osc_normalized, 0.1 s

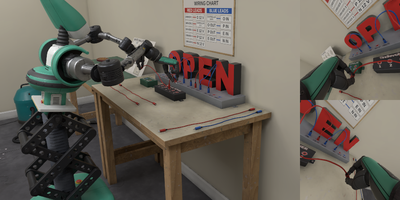R 545 -345 171, 17 -15 -97, 94 -28 20, 0, tips 14 36 125, 16 58 126, 7 45 64, -10 43 57, -22 41 52. L 540 47 170, 16 22 -96, -83 -50 -25, 0, tips 14 -35 125, 16 -58 126, 6 -44 65, -10 -42 57, -21 -41 52. Base. Camera -256 -1699 578, 41 86 -31, 89 -45 -6

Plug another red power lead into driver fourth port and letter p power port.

[0.020, 0.060, 0.052, 0.095, -0.038, -0.030, 1.00, 0.000, 0.000, 0.000, 0.000, 0.000, 0.000, 0.000, 0.000, 0.000, 0.000, 0.000, 0.000, 0.000, 0.000, 0.000, 0.032, -0.010, 0.053, -0.079, -0.053, 0.055, 1.00, 0.000, 0.000, 0.000, 0.000, 0.000, 0.000, 0.000, 0.000, 0.000, 0.000, 0.000, 0.000, 0.000, 0.000, 0.000, 0.000, 0.000, 0.000]
